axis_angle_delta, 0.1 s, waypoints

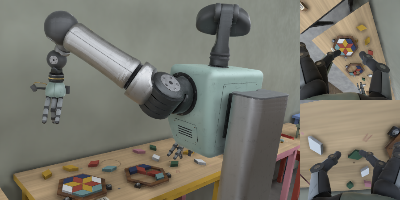R 401 -323 74, 0 0 -100, 4 100 0, 46, tips 0 -33 145, 23 102 129, 0 31 147, -23 102 130. L 582 318 303, 0 0 -100, 83 -55 0, 47, tips 0 34 145, 23 -103 129, 0 -31 147, -23 -103 129. Base. Camera -505 818 646, 72 -67 -20, -67 -74 10

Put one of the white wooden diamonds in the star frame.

right position: -0.2 -5.0 -0.1; rotation: -0.03 -0.05 -1.00 8.1; gripper: 4.6; thumb: 0.0 0.0 0.0; index: 0.0 0.0 0.1; middle: 0.0 0.0 0.0; ring: 0.0 0.1 -0.1
left position: 0.0 0.1 -0.1; rotation: 0.98 0.13 0.17 0.1; gripper: 4.8; thumb: 0.0 0.0 0.0; index: 0.0 0.0 0.0; middle: 0.0 0.0 0.0; ring: 0.0 0.0 0.0
base: 0.0 0.1 0.0
